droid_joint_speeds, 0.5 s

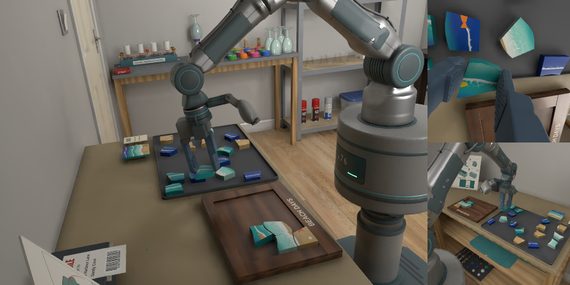R joints -2 45 82 4 62 -68, 626 34 67, -18 6 -98, -91 37 19, 43. Torso joints 90. Base. Camera 856 878 515, -25 -88 -40, -95 30 -8

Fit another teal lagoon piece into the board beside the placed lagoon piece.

[-0.38, -0.11, 0.22, 0.28, -0.38, 1.67, 0.57, 0.000, 0.000, 0.000, 0.000]
